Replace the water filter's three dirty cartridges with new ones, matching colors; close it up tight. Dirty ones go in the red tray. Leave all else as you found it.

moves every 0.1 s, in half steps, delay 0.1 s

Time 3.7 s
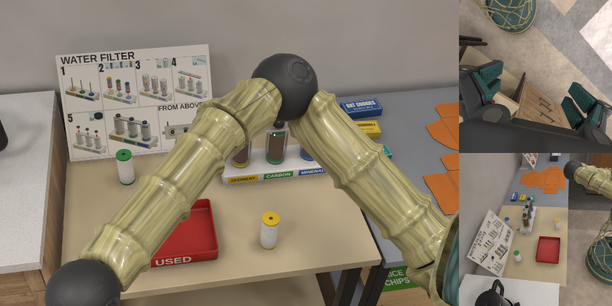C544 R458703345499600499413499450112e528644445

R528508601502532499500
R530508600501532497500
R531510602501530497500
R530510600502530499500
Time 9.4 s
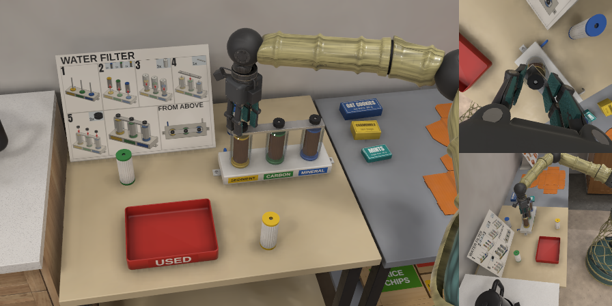C544 R512739526500600500575500566028e628674492

hold
hold
hold
R499502498498476501500
R499502498498450501500
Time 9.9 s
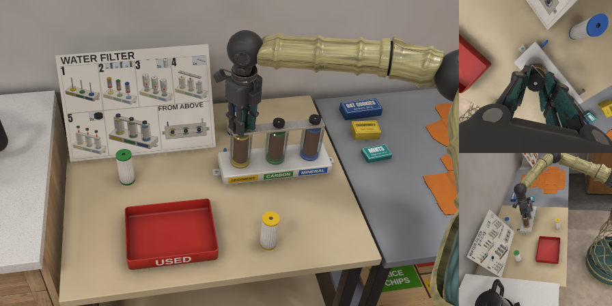C544 R512739526500600501574500567027e628675492

R499502498498426501500
R499502498498408501500
R499502498498400501500e502516504
R499502498498398501500
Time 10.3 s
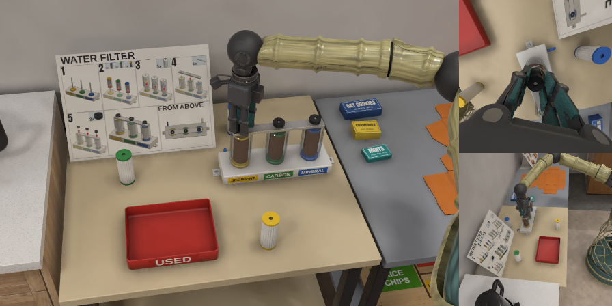C544 R512739526500600501534499594027e628675492

R499502498497406499500
R499502498497422499500
R499502498498448501500
R499502498497476499500
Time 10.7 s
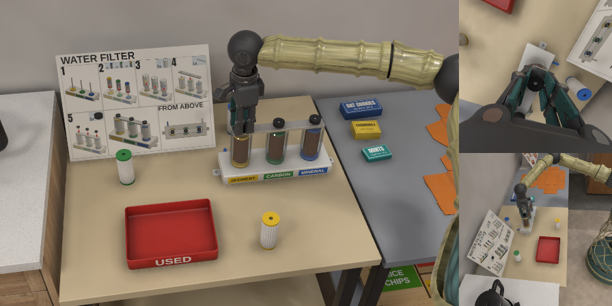C544 R512739526500600501467499594027e628678493

hold
hold
R499500498
R499500498499500498510
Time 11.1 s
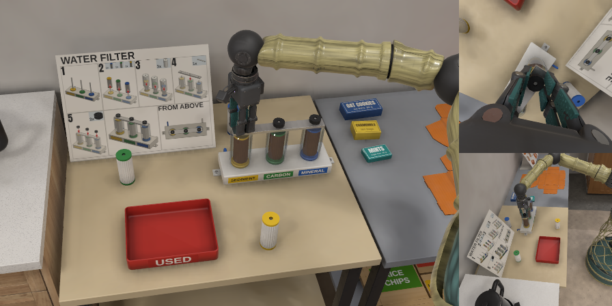C544 R512739526500600500458499591027e628678493

R499498498499500498506
hold
hold
R496498495
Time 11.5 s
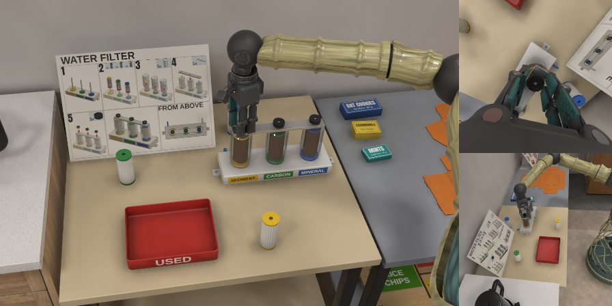C544 R512739526500600500458500591033e628678493

R481500482
R467500473
R469498489
R487498510
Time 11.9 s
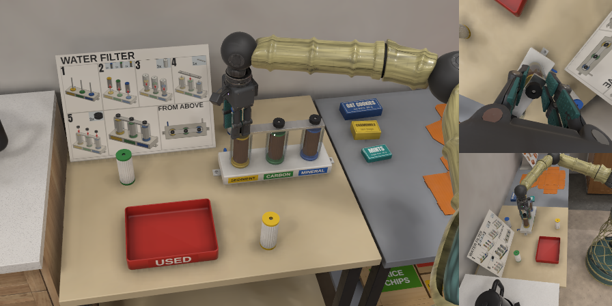C544 R507739524500600500458500591033e624676493

R532498534
R572500541
R567500524e564522497
R527500493e536514498
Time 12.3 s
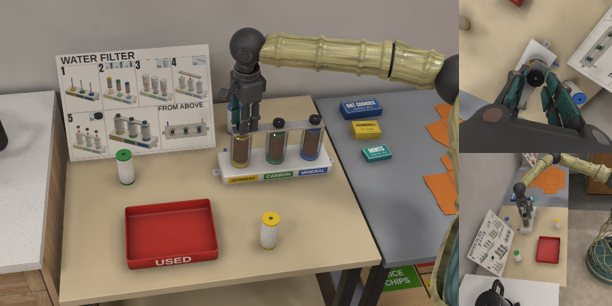C544 R517738529500600499458501591033e632679492

R465500465
R424496454
R431494471
R468494503500498500500
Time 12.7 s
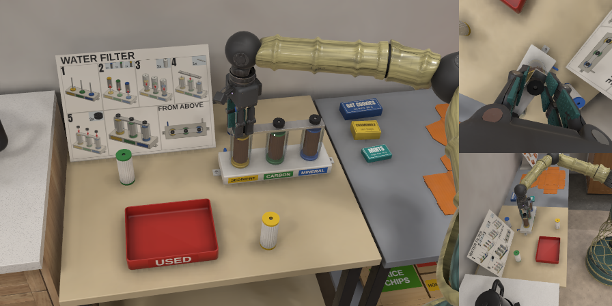C544 R508739525500600500458500591033e623676493

R527496528
R569496540
R571496528
R538500497
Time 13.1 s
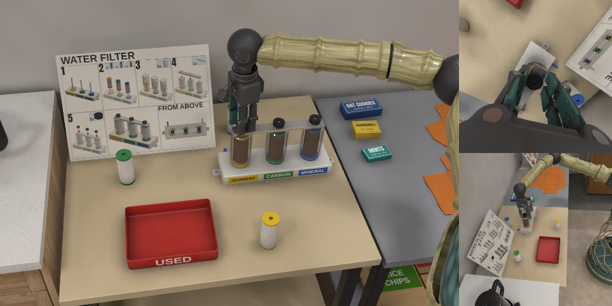C544 R515738528500600500458500591035e629678493

R473500468
R426498454
R428496470
R462494499
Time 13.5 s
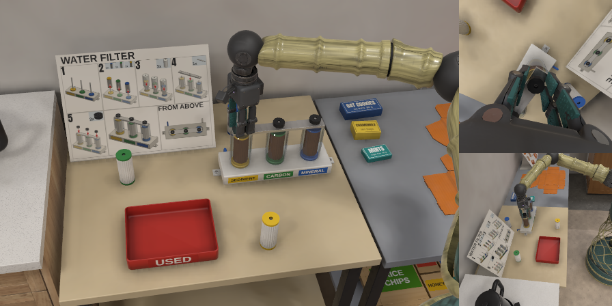C544 R508739525500600500458500591033e623675493

R524494525
R566496537
R568496527
R540504502
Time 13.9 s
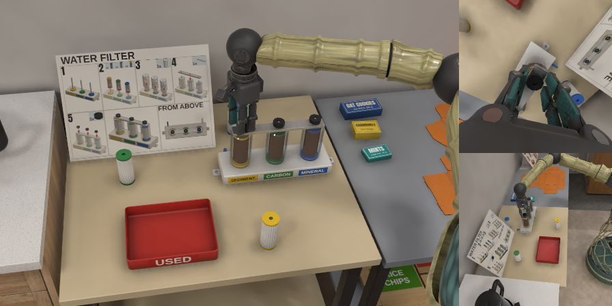C544 R514737527500600501458499591033e628677493

R478510475e486502502
R431504456e444498507
R431498471e443494505
R462494499
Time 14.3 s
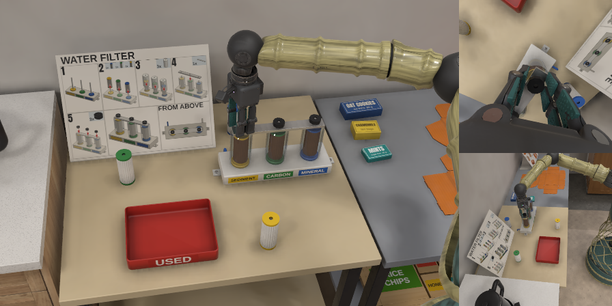C544 R510739525499600500458500591034e627677493

R523494523
R564494538
R565494524
R539500501
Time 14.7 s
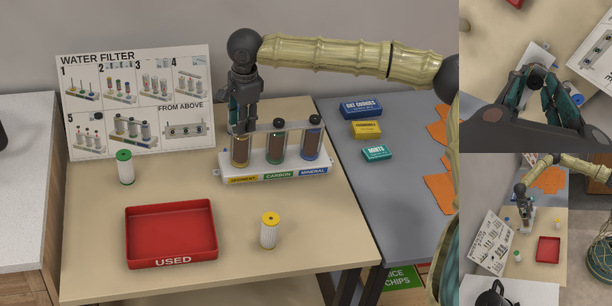C544 R514737528500600501458500591033e629678493

R478510475
R431504456
R431500471
R463496501
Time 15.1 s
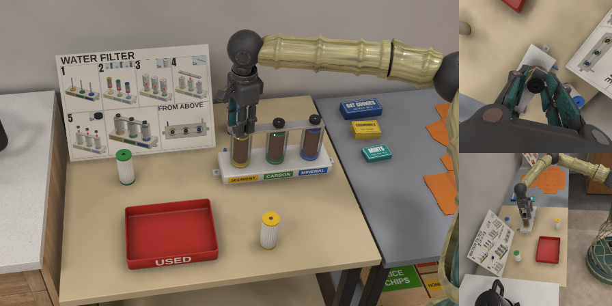C544 R510738525499600500458500591034e627676493

R523496523
R561494537
R565494524
R539502501e534512498
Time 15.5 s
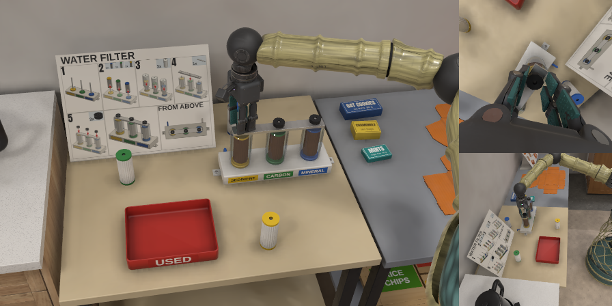C544 R516737528500600500457500590033e631678492

R477508473e482502503
R426500455e443490505
R430498469
R463494501
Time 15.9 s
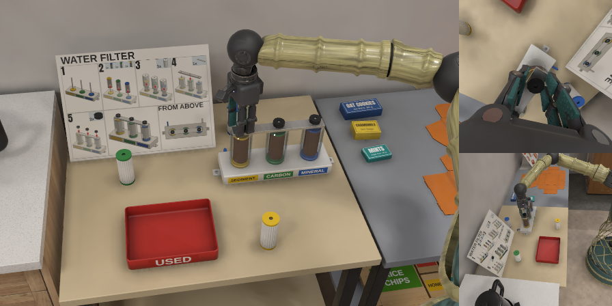C544 R509738525499600499458500591033e627677493

R524494525
R563494536
R566494526
R542502502
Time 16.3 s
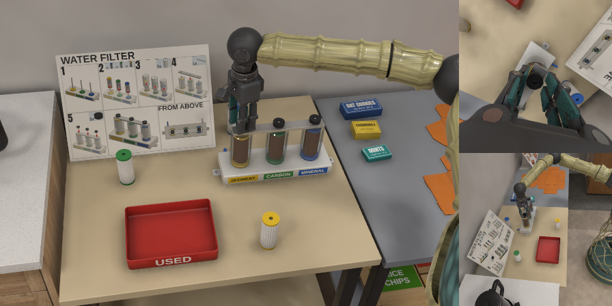C544 R516736528500600500457499590033e631678492

R495508489
R460498482
R460496482
hold
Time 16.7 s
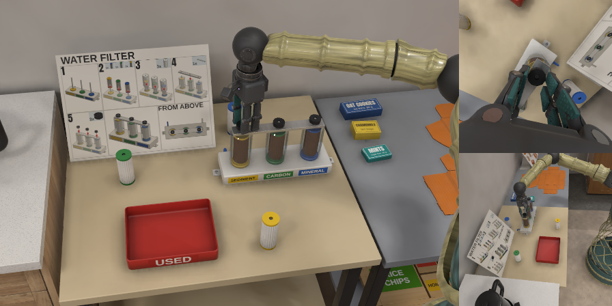C544 R514738528499600499458500591034e629677492

hold
R499500498500500500483
hold
R509504505
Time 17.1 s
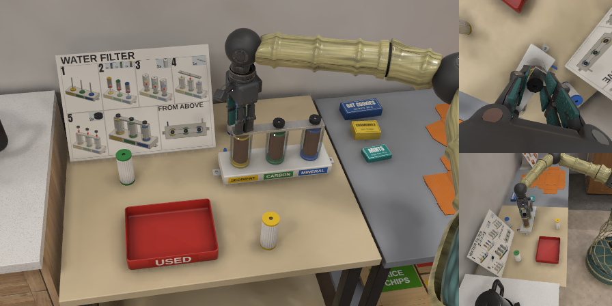C544 R511737526500600501457500590029e627677493

hold
R509504505500494500500
R509504505500462500500
R509504505499432498500
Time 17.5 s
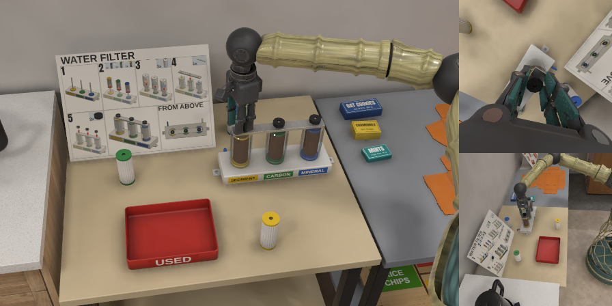C544 R511737526499600500452500588028e628677493

R509502505501434497500
R507498506502454499500
R508498508502478499500
hold
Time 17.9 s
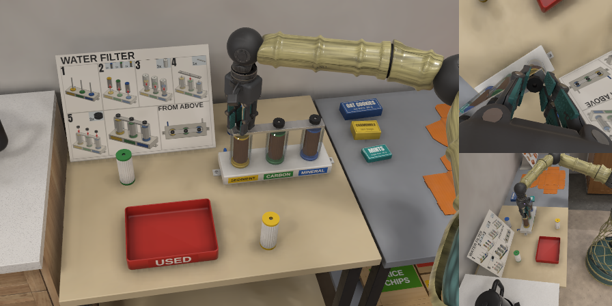C544 R511737525499600499420500561028e628678493

R506498508501498497500
hold
hold
R508486508504502498500
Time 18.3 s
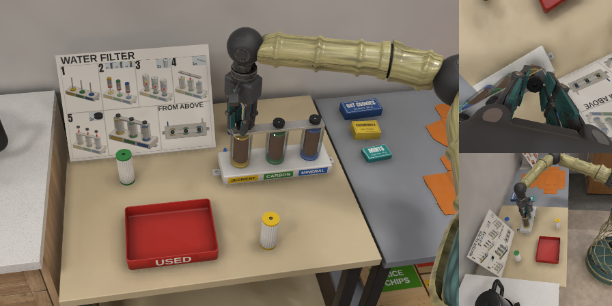C544 R511737525499600499420500560028e628678493

R503472507504506498500
R493450505503516497500e488488498
R480430500504526498500e475476498
R459440491505528502500
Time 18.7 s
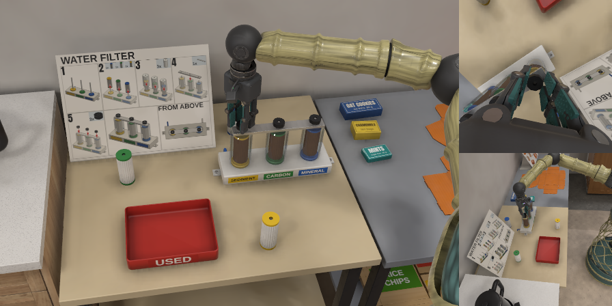C544 R510732526500600499427500569016e627676493

R444482481502528499500
R450522485501520497500
R476516495
hold
